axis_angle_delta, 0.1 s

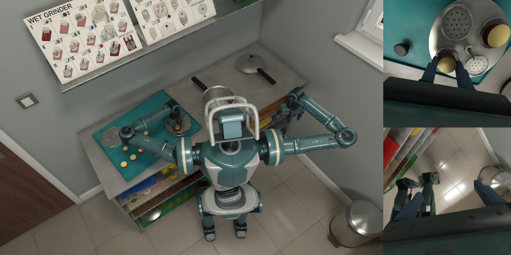R 275 -367 194, 0 0 -100, 0 -100 0, 110. L 379 265 70, -1 0 -100, 67 -74 0, 37. Base. Camera -614 140 1498, 57 2 -82, -7 -100 -7

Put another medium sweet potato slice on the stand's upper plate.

right position: 0.0 0.0 0.0
left position: 0.0 0.0 -0.1; rotation: -0.71 -0.70 -0.05 0.3; gripper: 3.5
base: 0.0 0.0 0.0
